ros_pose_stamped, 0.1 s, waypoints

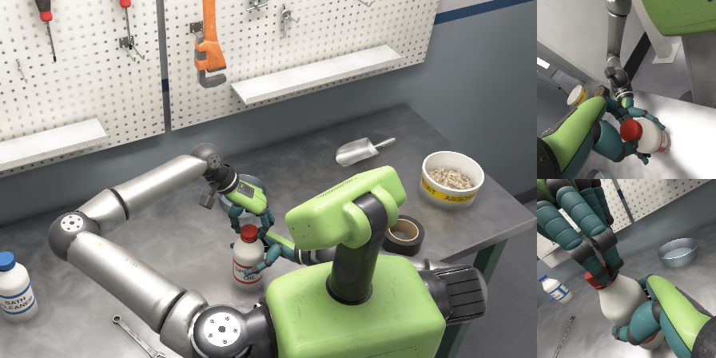R 427 82 991, -11 90 -42, 99 12 0, 68, tips 15 11 124, 21 99 126, 4 88 126, -12 90 122, -27 90 108. L 432 71 1091, 3 0 -100, 36 93 1, 34, tips 16 -23 124, 23 -73 125, 6 -71 125, -10 -43 56, -22 -42 51. Camera -570 366 2199, 70 -23 -67, -27 -96 5
right_pose: {position: {x: 0.4271, y: 0.0824, z: 0.9905}, orientation: {x: -0.558, y: -0.631, z: -0.356, w: 0.404}}
right_gripper: {position: 0.0677}
right_thumb: {thumb_x: 0.0151, thumb_y: 0.0106, thumb_z: 0.1243}
right_index: {index_x: 0.0212, index_y: 0.0988, index_z: 0.1263}
right_middle: {middle_x: 0.0042, middle_y: 0.0878, middle_z: 0.1257}
right_ring: {ring_x: -0.0124, ring_y: 0.0904, ring_z: 0.1220}
right_little: {little_x: -0.0274, little_y: 0.0902, little_z: 0.1083}
left_pose: {position: {x: 0.4323, y: 0.0712, z: 1.0912}, orientation: {x: 0.183, y: 0.983, z: 0.004, w: 0.013}}
left_gripper: {position: 0.0341}
left_thumb: {thumb_x: 0.0158, thumb_y: -0.0229, thumb_z: 0.1239}
left_index: {index_x: 0.0231, index_y: -0.0730, index_z: 0.1252}
left_middle: {middle_x: 0.0065, middle_y: -0.0710, middle_z: 0.1248}
left_ring: {ring_x: -0.0104, ring_y: -0.0430, ring_z: 0.0557}
left_little: {little_x: -0.0220, little_y: -0.0421, little_z: 0.0508}

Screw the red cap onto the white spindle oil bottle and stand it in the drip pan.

right_pose: {position: {x: 0.4279, y: 0.0811, z: 0.9904}, orientation: {x: -0.559, y: -0.633, z: -0.353, w: 0.403}}
right_gripper: {position: 0.0524}
right_thumb: {thumb_x: 0.0167, thumb_y: 0.0525, thumb_z: 0.1133}
right_index: {index_x: 0.0212, index_y: 0.0861, index_z: 0.1288}
right_middle: {middle_x: 0.0042, middle_y: 0.0709, middle_z: 0.1228}
right_ring: {ring_x: -0.0124, ring_y: 0.0844, ring_z: 0.1220}
right_little: {little_x: -0.0274, little_y: 0.0900, little_z: 0.1083}
left_pose: {position: {x: 0.4317, y: 0.0718, z: 1.0902}, orientation: {x: 0.205, y: 0.979, z: 0.004, w: 0.013}}
left_gripper: {position: 0.0202}
left_thumb: {thumb_x: 0.0171, thumb_y: -0.0396, thumb_z: 0.1199}
left_index: {index_x: 0.0225, index_y: -0.0649, index_z: 0.1246}
left_middle: {middle_x: 0.0067, middle_y: -0.0646, middle_z: 0.1237}
left_ring: {ring_x: -0.0102, ring_y: -0.0425, ring_z: 0.0558}
left_little: {little_x: -0.0216, little_y: -0.0420, little_z: 0.0508}
